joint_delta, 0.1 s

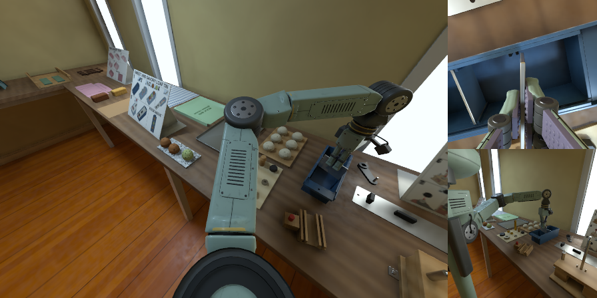R joints -8 107 85 87 73 96 59, 657 -337 127, 0 0 -100, -63 77 0, 3. Torso joints 619. Base. Camera 238 12 534, 73 10 -68, 14 -99 0

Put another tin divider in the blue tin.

R499499508505501491454497 B500500500
